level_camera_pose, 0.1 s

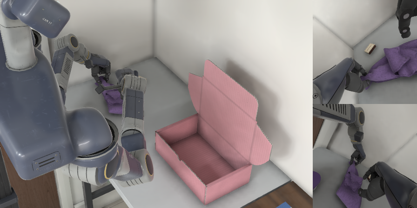R -114 1100 1391, -8 93 35, -19 -36 91, 18, tips 15 22 125, 15 67 125, 6 43 74, -10 40 66, -21 39 60. L -199 1166 1534, 3 100 2, -81 4 -58, 0, tips 17 -36 125, 19 -56 126, 6 -45 63, -10 -43 56, -22 -42 51. Base. Camera 1183, 1 64 77, 100 -1 0
R471775598492593535481464591018t500500500i500500500m500500500r500500500l500500500 L450791634503600502419504442000t500500500i500500500m500500500r500500500l500500500 B500500500

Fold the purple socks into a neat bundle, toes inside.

R478773588493594533487467593015t501503499 L451790633501600505418504443000t501478491i501522490l500500501
